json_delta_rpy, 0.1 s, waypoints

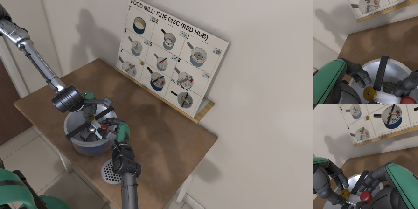R 427 -70 151, -14 90 -42, 99 16 0, 17, tips 15 30 124, 24 61 125, 7 62 126, -10 41 65, -21 39 59. L 425 1 153, 0 -1 -100, -74 -67 1, 32, tips 15 -23 124, 24 -70 125, 6 -71 125, -10 -40 66, -21 -39 60. Base. Camera 152 -478 804, 55 39 -74, 65 -75 10

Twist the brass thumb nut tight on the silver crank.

{"right": {"position": {"x": 0.2, "y": -0.3, "z": 0.2}, "rotation": {"roll": -0.3, "pitch": 0.2, "yaw": -0.2}, "grip": 0.15, "thumb": {"thumb_x": -0.2, "thumb_y": 1.8, "thumb_z": 0.5}, "index": {"index_x": 0.0, "index_y": 1.5, "index_z": 0.0}, "middle": {"middle_x": -0.2, "middle_y": -1.6, "middle_z": -1.0}, "ring": {"ring_x": -0.1, "ring_y": 0.1, "ring_z": -0.8}, "little": {"little_x": 0.5, "little_y": 0.1, "little_z": -0.9}}, "left": {"position": {"x": -1.8, "y": -0.5, "z": -0.5}, "rotation": {"roll": 0.5, "pitch": 0.5, "yaw": 17.6}, "grip": 0.32, "thumb": {"thumb_x": 0.0, "thumb_y": -1.0, "thumb_z": 0.0}, "index": {"index_x": 0.0, "index_y": 2.0, "index_z": 0.0}, "middle": {"middle_x": 0.0, "middle_y": 2.0, "middle_z": 0.0}, "ring": {"ring_x": -0.1, "ring_y": 0.0, "ring_z": -0.1}, "little": {"little_x": 0.3, "little_y": 0.1, "little_z": 0.0}}, "base": {"forward": -0.2, "left": 0.8, "turn_left": 0.0}}
